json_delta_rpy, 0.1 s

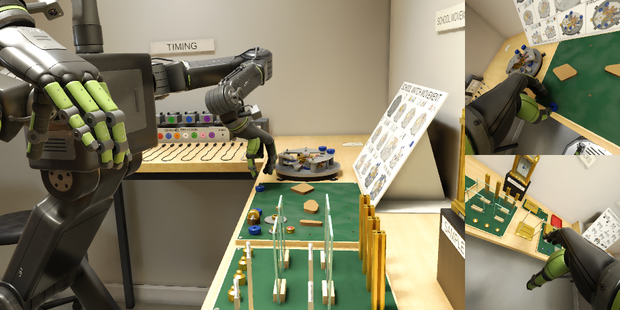R 350 -459 253, 0 0 -100, 100 0 0, 96, tips 15 -12 123, 21 106 124, 4 106 125, -13 107 122, -28 104 102. L 348 222 55, 1 0 -100, -51 -86 0, 29, tips 15 -25 124, 24 -69 126, 6 -69 126, -10 -40 66, -21 -39 59. Base. Camera 683 -835 344, -36 91 -21, 93 35 -5

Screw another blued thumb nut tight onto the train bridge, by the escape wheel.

{"left": {"position": {"x": -1.3, "y": -0.2, "z": -4.4}, "rotation": {"roll": 0.0, "pitch": 0.0, "yaw": 0.4}, "grip": 0.31}}
